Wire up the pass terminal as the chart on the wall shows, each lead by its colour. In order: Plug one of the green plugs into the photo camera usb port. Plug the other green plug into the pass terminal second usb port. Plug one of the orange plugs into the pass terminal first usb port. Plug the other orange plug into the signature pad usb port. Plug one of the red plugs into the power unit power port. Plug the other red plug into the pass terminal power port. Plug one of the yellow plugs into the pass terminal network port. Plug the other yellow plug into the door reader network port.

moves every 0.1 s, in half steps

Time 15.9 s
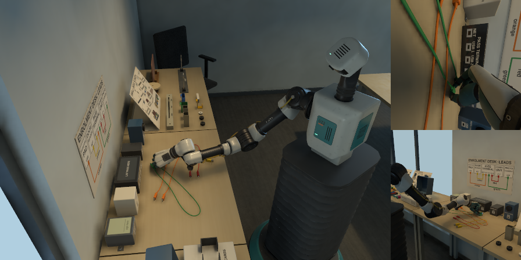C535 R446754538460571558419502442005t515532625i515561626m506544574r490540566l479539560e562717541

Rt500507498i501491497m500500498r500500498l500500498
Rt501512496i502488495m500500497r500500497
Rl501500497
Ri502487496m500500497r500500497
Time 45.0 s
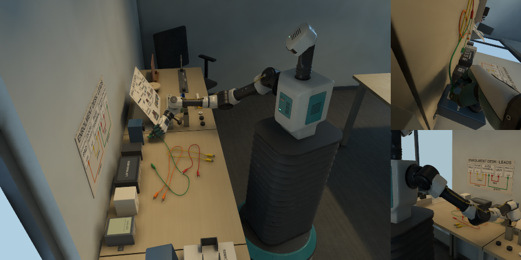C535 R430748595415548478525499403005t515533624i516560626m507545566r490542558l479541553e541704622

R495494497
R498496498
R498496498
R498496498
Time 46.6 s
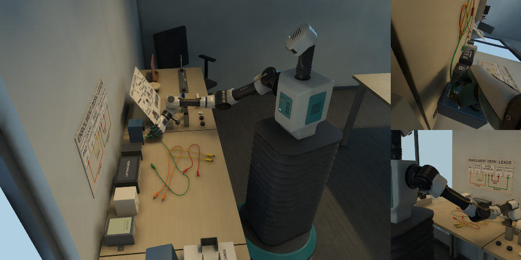C535 R428748595415548478525499403005t516533625i516560625m507545565r490542558l479541553e538702619

hold
hold
Rt499508498i501492498m499500499r500500499
hold
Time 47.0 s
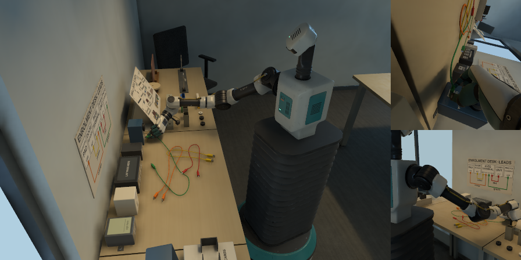C535 R428748595415548478525499403005t515533625i515560626m507545565r490542558l479541553e538702619

hold
hold
hold
hold
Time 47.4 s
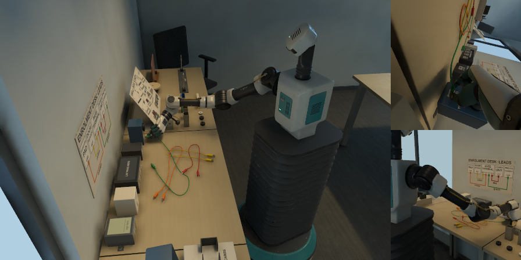C535 R428748595415548478525499403005t514533624i515561626m506545565r490542558l479541553e538702619

hold
R502496498t501509497i502491497
R500496498i502490497m500500499r499500499l500500499
R498496498t501510497r499501499
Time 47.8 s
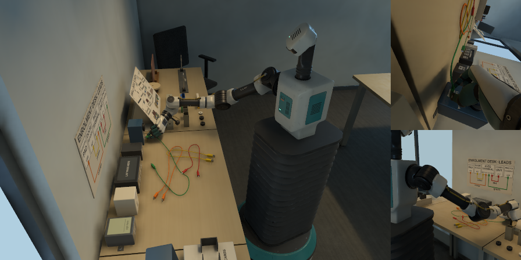C535 R427748595415548478525499403004t515533624i516560626m506545565r490542557l479541552e537702618

R500496498m500500498
R500494498r500501499l500501499
R500494500
hold
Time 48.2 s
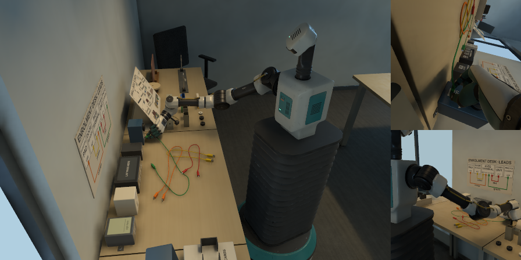C535 R426748595415548478525499403004t515533624i516560626m506545563r490543556l478542551e535701617

hold
Rt501511496i501488496
Rt501509497i501490497
Rt502511497i502488496
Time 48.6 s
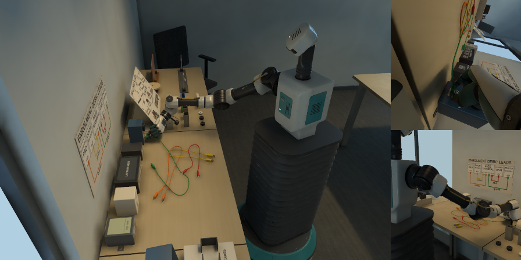C535 R426748595415548478525499403004t515533624i516560626m506545563r490543556l478542551e535701617

Rt501509498i501490497
Ri501490497
Rt501510497
Rt501512496i502488496
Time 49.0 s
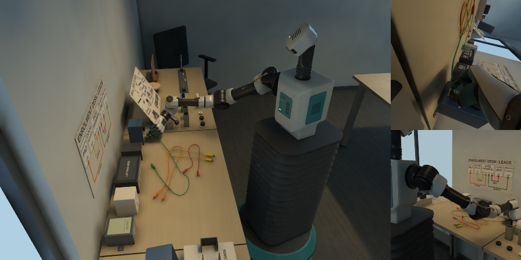C535 R426748595415548478525499403004t515533624i515560626m506545563r490543556l478542551e535701617

Rt501513496i502487496
Rt501509497i502490497
Ri502489497
Rt501511497i502487496
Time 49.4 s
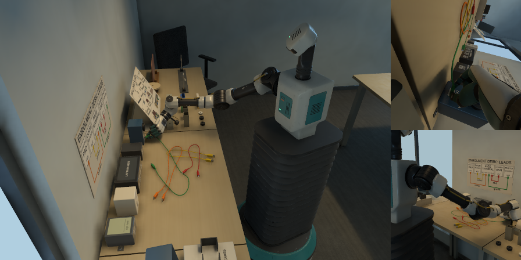C535 R426748595415548478525499403004t515533624i516561626m506545563r490543556l478542551e535701617

Rt500509498i501490497
hold
Rt501511497i502488496
Rt501513496i502486496
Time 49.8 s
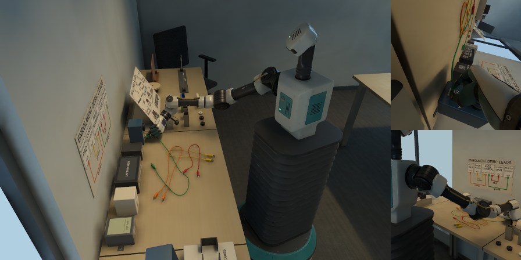C535 R426748595415548478525499403004t515533624i516560626m506545563r490543556l478542551e535701617

Ri502486495
R504496499t501509497i501490497r500500499
R510496500t501510497
R520494501t500507498i501493498
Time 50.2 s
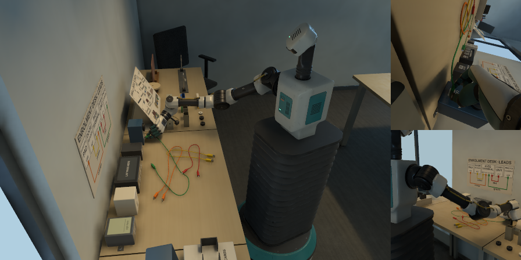C535 R427748595415548478525499403004t515533624i515560626m506545563r490543556l478542551e536701617

R529494501t500507498m500500501r500500501l500499501
R530494499t500506498m500500502r500499502
Rl501499502
Ri501493498m500500502r500499502
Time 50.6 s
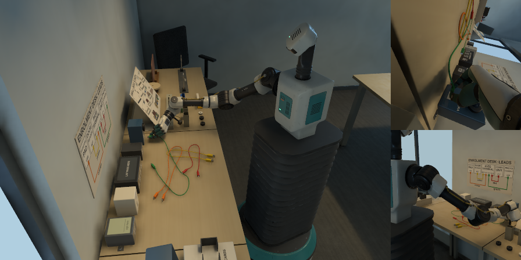C535 R431748596415548478525500403005t515533624i515561626m506544564r490542557l478541552e542705623

Rm500500502
R504496497l500500501
hold
Rm500500501
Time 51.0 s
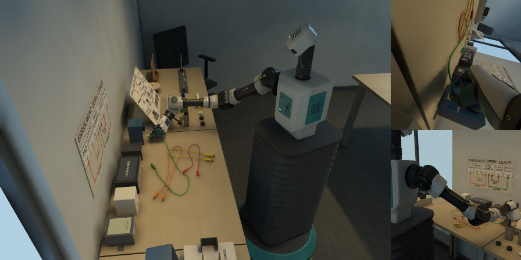C535 R431748595415548478525499403005t515533624i515561626m506544566r490542559l478541553e542705623

R502494500500502500500t501506499
R497496494496512503500
R492500489492520503500
R492502487490520504500
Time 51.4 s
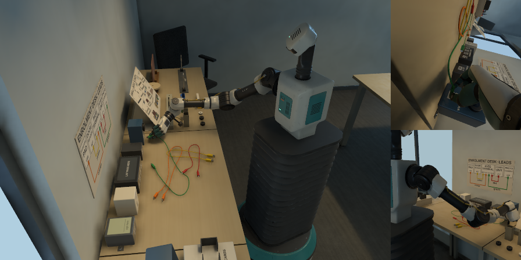C535 R430748595413547483517497402005t515532624i515560626m506544566r490542559l478541553e544706623

R492498491492516503500
R497496494496508503500
hold
hold
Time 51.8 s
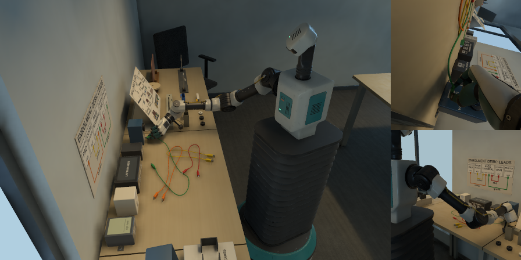C535 R428749594411545488510494401005t515532625i515560626m506544566r490542559l478541553e545708622

hold
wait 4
R502496498500502500500
R502496498500504502500t500509498i501492498
R499496496500506502500m500500499r500500499l501500499
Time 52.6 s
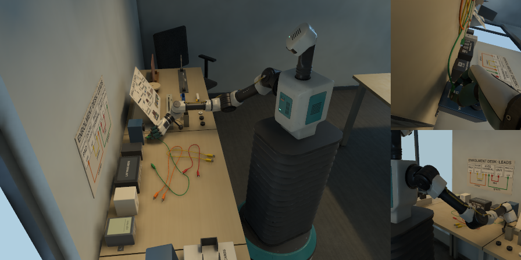C535 R428749594411544490509494401004t515533625i515561626m506544566r490542559l478541553e545708622

R497496496
R497496496t501508497i502491497m500500498r500501498
R498496498
R498494498
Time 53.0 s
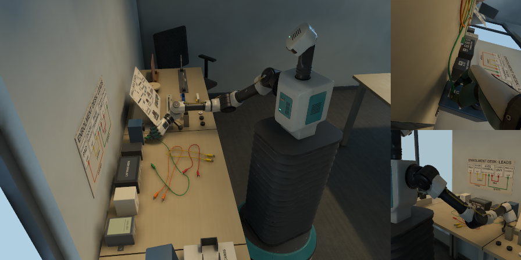C535 R427749594411544491507494400004t515533624i516560626m506544564r490543557l479541552e545709621

R498494498
R498496498
R498496498t501511497i501491497m500501499l500501499
R496496499t501513497i501489497
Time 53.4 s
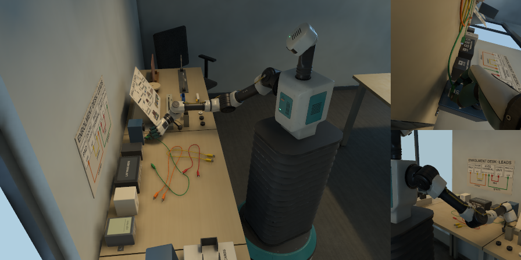C535 R426749594411544491507494400005t515533624i516560625m506545564r490543557l479541552e544708620

Rt501515496i501488496r500500499
Rt502516495i502486495m500500499
Rt502517494i503483494
hold
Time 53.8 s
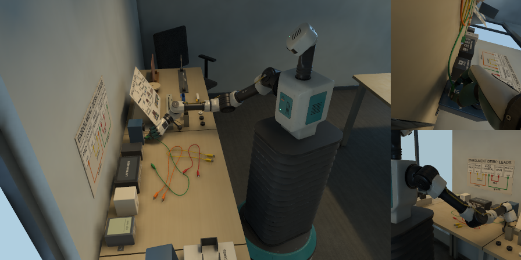C535 R426749594411544491507494400004t516534624i517560626m506545563r490543556l478542551e543708620

Ri502483494
hold
hold
hold
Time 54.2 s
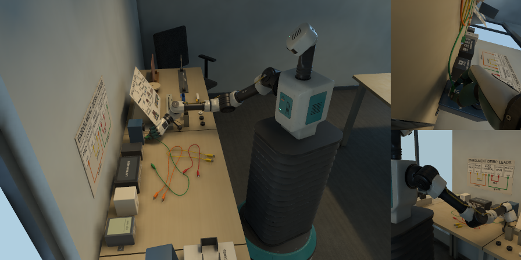C535 R426749594411544491507494400004t516534624i516560626m506545563r490543556l478542551e543708620

hold
R498494498t502519493i504480493
R494494499t502520493
R493494497i503480492
R493494497
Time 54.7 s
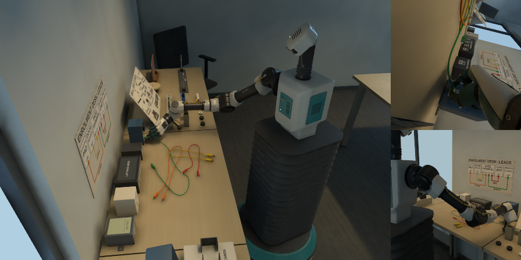C535 R426749594411544491508494400003t516534624i518560626m506545563r490543556l478542551e543708619

R491496497
R492496499
hold
hold
